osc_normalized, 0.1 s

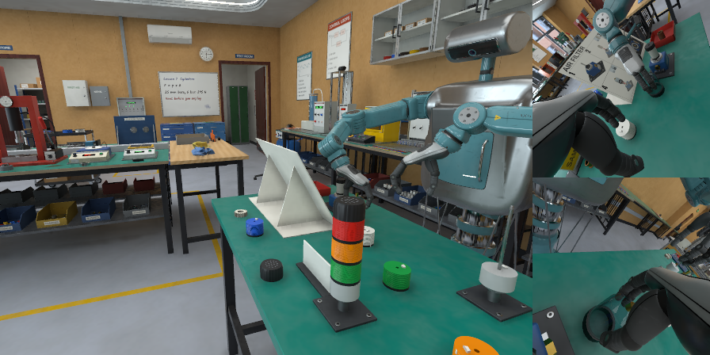R 504 -67 62, 0 0 -100, -43 90 0, 52, tips 15 12 124, 24 79 126, 7 79 126. L 463 133 164, 0 0 -100, -71 71 0, 60, tips 15 -9 124, 21 -84 125, 4 -84 125. Base. Camera 1084 731 398, -29 -92 -25, -95 31 -2

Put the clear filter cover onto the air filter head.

[0.005, -0.002, 0.102, -0.001, -0.001, 0.111, 0.26, -0.001, 0.036, -0.007, 0.000, -0.014, -0.001, 0.000, -0.020, -0.007, 0.000, 0.000, 0.000, 0.000, 0.000, 0.000, -0.26, 0.000, 0.000, 0.000, 0.000, 0.000, 0.000, 0.000, 0.000, 0.000, 0.000, 0.000, 0.000]
